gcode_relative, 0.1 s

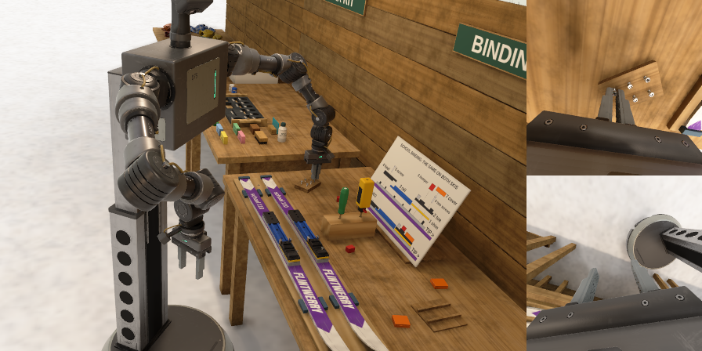R 282 -340 953, 0 0 -100, -95 31 0, 58. L 385 604 865, -1 0 -100, -79 -62 1, 8. Base. Camera 840 -1385 1836, -30 85 -44, 93 37 8

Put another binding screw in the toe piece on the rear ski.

T2 G91 G1 X-0.8 Y-3.7 Z9.0 A0.0 B0.0 C0.0 S6.7
